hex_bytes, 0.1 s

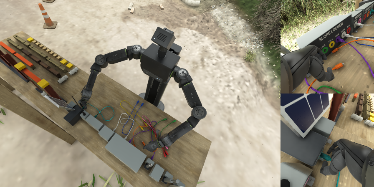R -410 1139 521, 9 87 -49, -76 38 53, 16, tips 14 19 90, 14 58 92, 5 36 57, -8 34 49, -18 34 45. L 156 1117 212, -20 94 27, 79 0 61, 16, tips 14 -20 90, 14 -59 91, 5 -36 62, -9 -34 56, -18 -33 50. Base. Camera 1182, 8 85 52, 100 -9 0

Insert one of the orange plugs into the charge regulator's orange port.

7BE7CB74C8057F57E8D2B7F37ED80880680F8068008028118008008008008008008067FE8058007F780FCCB800800800800800800800800800800800800800800800800800800
